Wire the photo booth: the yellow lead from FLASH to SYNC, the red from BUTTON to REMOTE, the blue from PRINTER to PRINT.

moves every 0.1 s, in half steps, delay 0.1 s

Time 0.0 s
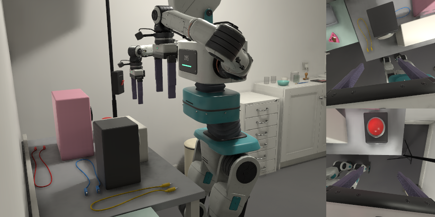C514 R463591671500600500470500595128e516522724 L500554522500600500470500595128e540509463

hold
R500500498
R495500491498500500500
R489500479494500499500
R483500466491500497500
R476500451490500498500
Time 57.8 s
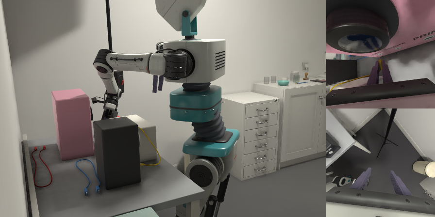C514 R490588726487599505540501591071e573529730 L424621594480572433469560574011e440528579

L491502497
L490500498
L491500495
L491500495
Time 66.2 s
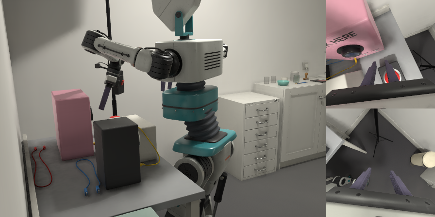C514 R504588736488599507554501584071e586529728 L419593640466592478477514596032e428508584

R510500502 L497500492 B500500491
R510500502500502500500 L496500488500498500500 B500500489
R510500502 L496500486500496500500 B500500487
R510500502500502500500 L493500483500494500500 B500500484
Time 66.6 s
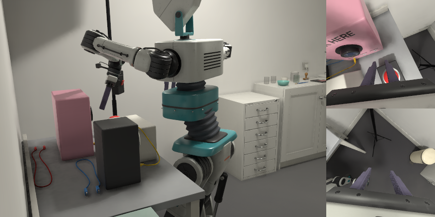C514 R510588738488599508557501582071e591529726 L419593641466592479478514597032e427508586

R510500502 L493500479500494500500 B500500482
R508500501500502500500 L492498475500494500500 B500500481
R506500501 L489498471500494500500 B500500480
R506500501500502500500 L487500470500494500500 B500500479
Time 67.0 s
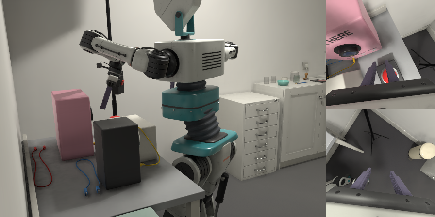C514 R520588739489599508563501578071e600529722 L420593643466592480479514597032e425508588

R506500501 L487500468500492500500 B500500478
L489500467498492500500 B500500478
R504500499 L489500465498492500500 B500500477
L486502464500490500500e491492471 B500500477
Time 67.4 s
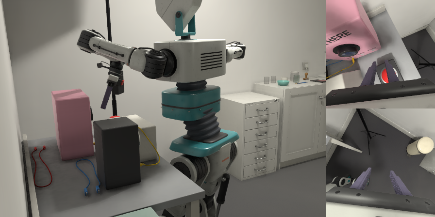C514 R531587740489599509569501573071e609530717 L420593644465592480480514597032e422507590

L486500464500490500500 B500500478
L486500464500492500500 B500500478
R498500500 L486500464500492500500 B500500479
R496500501 L486500464500490500500 B500500480
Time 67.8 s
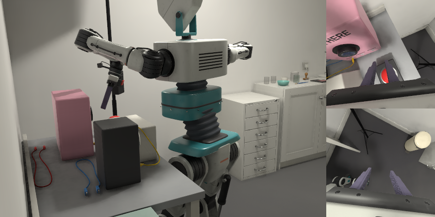C514 R541588740490599510574501568071e618530712 L420593644465592480480514597032e419506592

R494500501 L487500466500490500500 B500500482
R494500501 L489500469498492500500 B500500484
R494500499500498500500 L489500471498494500500 B500500486
R492500499 L490500473500494500500 B500500487
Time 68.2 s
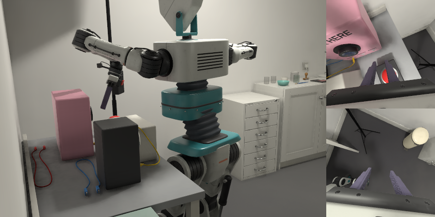C514 R547587740491599510577501564071e623530708 L420593643465592479479514597032e416506592

R492500501 L490500475500494500500 B500500490
R492500501500498500500 L493500479500496500500 B500500492
R490500500 L493500483500496500500 B500500495
R488500500500498500500 L496500486500496500500 B500500497
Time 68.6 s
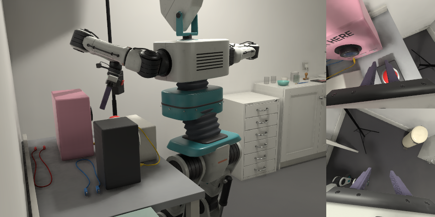C514 R550587740491599510578501563071e626530706 L420593642466592479478514597032e414506591

R488500502 L496500490
R490500502500498500500 L497500492500498500500
R492500501 L497500494
L499500496
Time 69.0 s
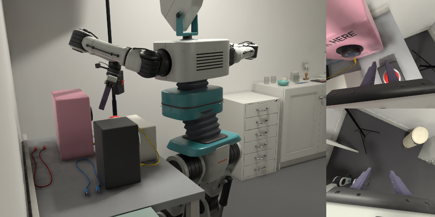C514 R548587740491599510577501564071e624529707 L419593640466592479477514596032e413506590

hold
hold
hold
L483496509500510500497
L465490520502520500507
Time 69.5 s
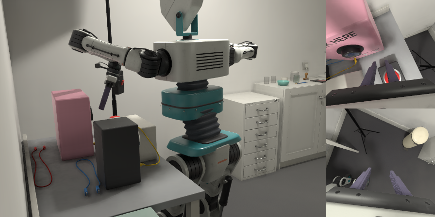C514 R548587740490599510577501564071e624529707 L419593640466592479477514596032e413506589

L440484534502534502500
L420480545502546502500
L408478545504552499500e492500461
L404478535506556499500
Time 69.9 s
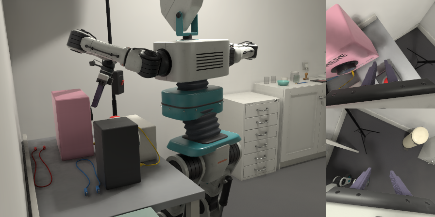C514 R548587740490599510577501564071e624529707 L406590647462592489501513599029e412507585

L402476523506558499500
L403478511506556497500
L404480497503554495500
L408482482503554493500
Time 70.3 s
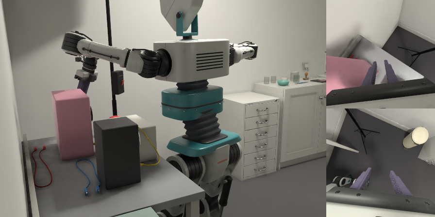C514 R548587740490599510577501564071e624530707 L385585653464593509542508590029e409510573

L412482469503552493500e498518446
L415486459501548494500e500512460
L420488452501546492500
L425494447499544492500
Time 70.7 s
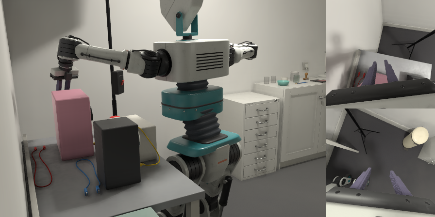C514 R548587740490599510577501564071e624530707 L365581646475594522574503568029e409514561

L430506440499540494500
L439520433501536496500
L455534434504528497500
L470544438504518499500
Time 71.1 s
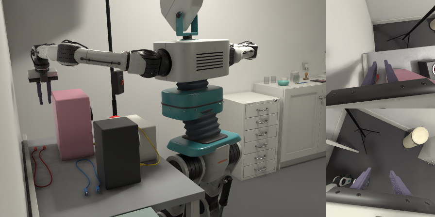C514 R548588740490599510577501564071e624529707 L350582633489595529591498542029e408519559

L483552444505508503500
L496560446507502503500
L506562450507498503500
L512558458507494503500e516518445
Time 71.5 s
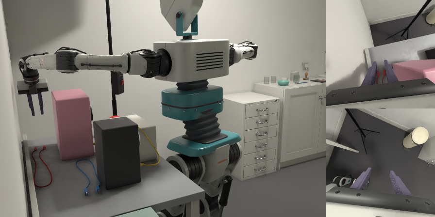C514 R548587740490599510577501564071e624529707 L346594620491594533594496534029e409525550

L511546468506494501500e514508459
L509532478504496501500
L504520487
L501512494
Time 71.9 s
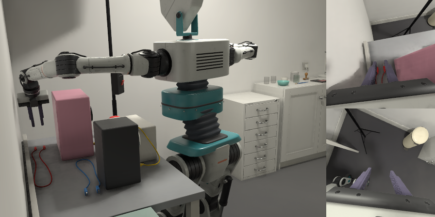C514 R548587740490599510577501564071e624529707 L348604613489592537593496537029e412528540

L502504498500500500500
hold
hold
hold
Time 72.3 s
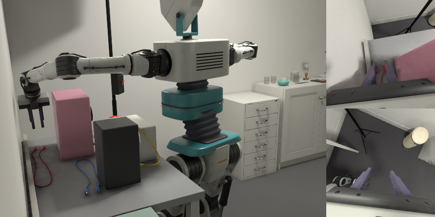C514 R548587740490599510577501564071e624529707 L348606612488592537593497538029e412529539

hold
L506518497504500497500
L511538492506502497500
L518560487507504495500
L522570486509506493500
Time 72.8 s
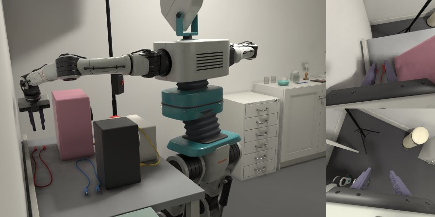C514 R548587740490599510577501564071e624529707 L349610611490591539593495537029e412530538

L518568487507504495500
L515558492505502495500
L510546496504502497500
L504536497
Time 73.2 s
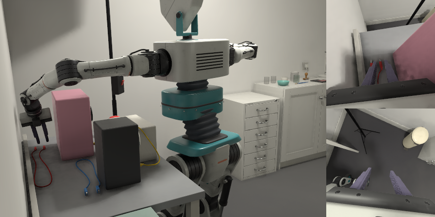C514 R548587740490599510577501564071e624529707 L353624609495590544593488534029e413534538

L500524498
L500512500
hold
hold
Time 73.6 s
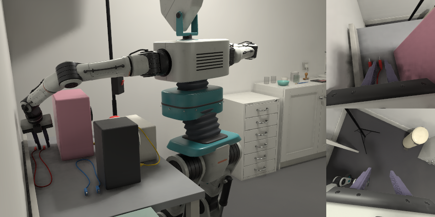C514 R548587740490599510577501564071e624529707 L354630608496589545594488533029e412536540

L500500500500500500471
hold
hold
hold
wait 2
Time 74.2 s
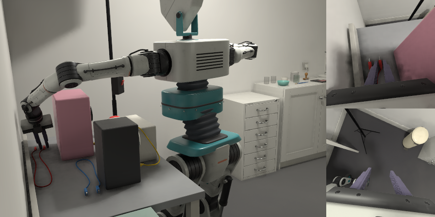C514 R548587740490599510577501564071e624529707 L354630608496589545594488533011e412536540

hold
hold
L498480502
L494458503
R500500500 L491436505496498501500
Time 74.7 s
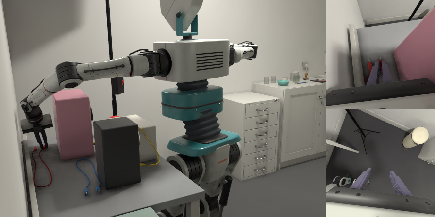C514 R548587740490599510577501564071e624529707 L354628608496589545594488533010e412535539

L487420510494498501500
Re500500498 L482406515488496504500e497470507
L479402520485494504500e491466522
L476402526483492505500e489464534
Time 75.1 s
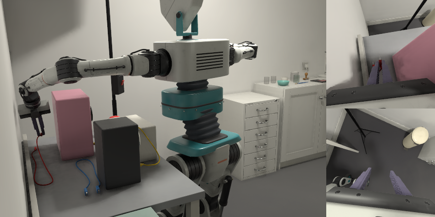C514 R548587740490599510577501564071e624529707 L351611610493591540593491536010e413531538

L479404532484492502500
L487408547490492500500
L497418561495490497500
L516438578503486493500
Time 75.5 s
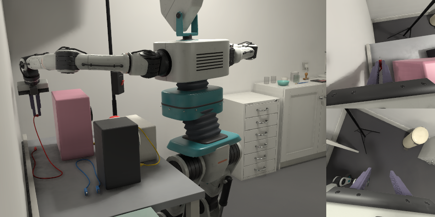C514 R548587740491599510577501564071e624530707 L347590618489595530591497542010e410523548

L538460587509480493500
L557480582510472496500
L574494569504464501500e503484495
L584506556498456502500e504476501
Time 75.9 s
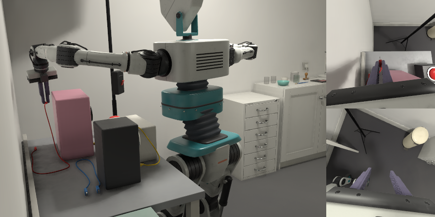C514 R548587740491599510577501564071e624530707 L354580636488594532583492555010e408519555

L589512549494452503500
L592518542492452503500
L593520536490450504500
L594524530490448502500e502472575
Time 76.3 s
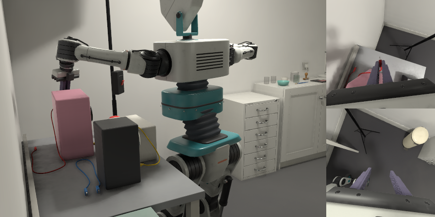C514 R548587740491599510577501564071e624530707 L373582647475594522559497581010e409514559

L596530521488446502500e507470582
L592538504488444504500
L585544485490446504500
L572548469493450505500
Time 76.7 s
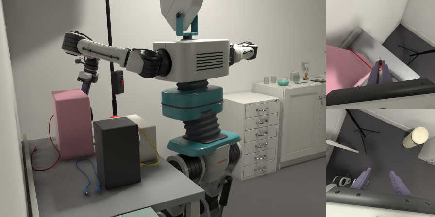C514 R548588740491599510577501564071e624530707 L394589651467594501522506597010e410509577

L558552457495454505500
L546554444495460505500
L537552436495466507500e500512510
L530550435495470507500
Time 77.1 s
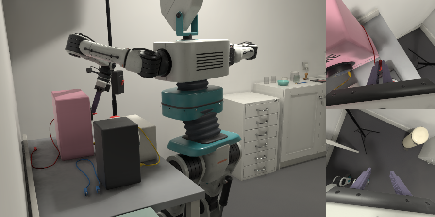C514 R548588740491599510577501564071e624530707 L407600641465592485488512599010e410511584

L526548435495472505500e491532493
L522540444495478505500e488542490
L516530459496484503500
L510518474498490500500
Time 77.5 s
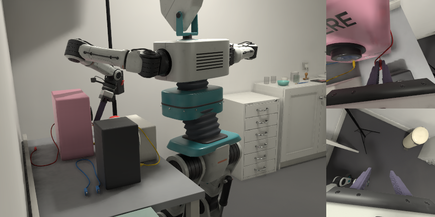C514 R547587740490599510577501564071e624530707 L413610628463590475468513594010e409517584

L506510485498494500500
hold
hold
hold
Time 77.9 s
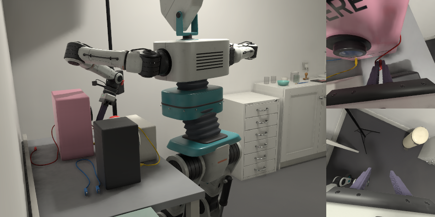C514 R548588740490599510577501564071e624530707 L414613625464589472463514592010e409519583

hold
hold
L504508487
L508518472
L514528459e491524471
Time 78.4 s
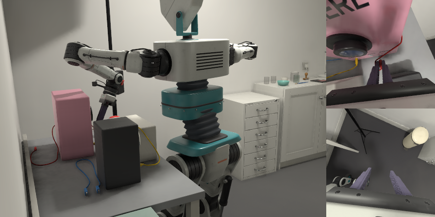C514 R548588740490599510577501564071e624530707 L414614623463589472463514592010e408519583

L517532455e490534465
L513528455e493526467
L511526456e496516474
L503520467e496514474
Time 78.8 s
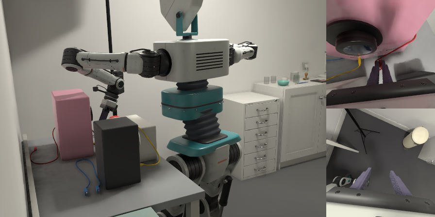C514 R548588740490599510577501564071e624530707 L416619615463589473464513592010e407525577

L495512479e496518472
L490504487e499516478
L488502490e499510480
L489500492
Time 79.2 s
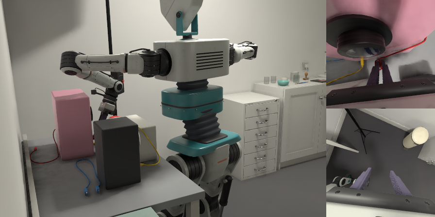C514 R548588740491599510577501564071e624529707 L415622611464589472463514592010e406528572

L489500494
L489502496
L491500495
hold
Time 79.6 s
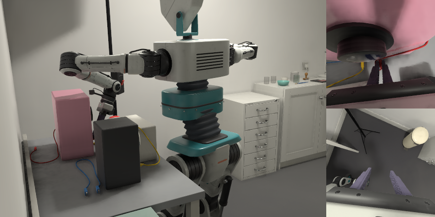C514 R548587740490599510577501564071e624530707 L413621610464589472463514592010e406528569

L493500497
hold
hold
L489500496
L483500493
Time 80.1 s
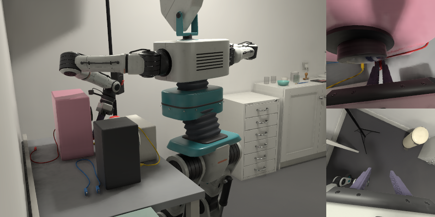C514 R548588740490599510577501564071e624530707 L413621610464589472463514592010e406528568

L480500491
L478500491
hold
hold
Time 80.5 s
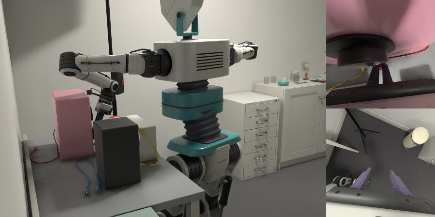C514 R548588740490599510577501564071e624530707 L411621609465590473464514592010e406528566

L493500495
L498500498
L504500499
L506500501
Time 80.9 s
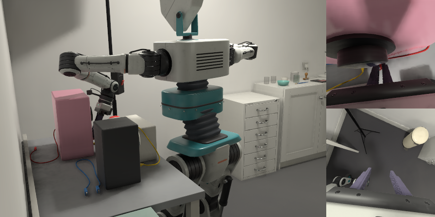C514 R548588740490599510577501564071e624530707 L411622609465589472463514592010e406528567

L509500503
hold
hold
L504500499500500498514
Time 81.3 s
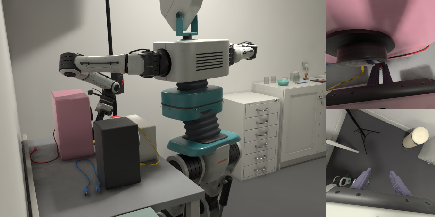C514 R547587740491599510577501564071e624530707 L411622609463588472463514592010e406529568

L500500500500500498513
hold
L502496500
L508484501
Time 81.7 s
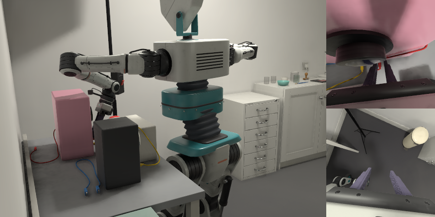C514 R548588740490599510577501564071e624530707 L411621610463589472463514592023e406529568

L517468507
L523448521500504500500
L524436537500510498500e502464524
L506438562499528494500
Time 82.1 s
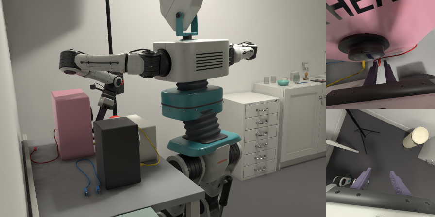C514 R547588740491599510577501564071e624530707 L415614613463589474465513593023e406527569

L482446590501544492500
L467460598500552490500
L461464599500556490500
L454462592501554494500e504480512
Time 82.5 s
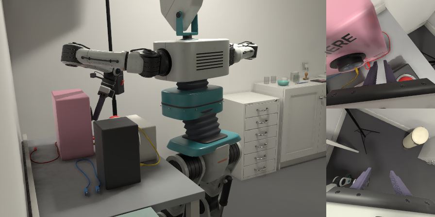C514 R547588740491599510577501564071e624529707 L411603632462592486499514599023e407520575

L442456582502550498500e505478507
L427452566503544504500e504482497
L417450551503538508500
L410450530505530509500
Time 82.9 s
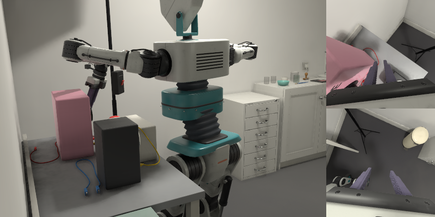C514 R548587740490599510577501564071e624530707 L397593649461592501534514593023e408516577

L405452513505528509500
L406458494505532503500
L407464478503536495500
L411472463500540488500e501506443
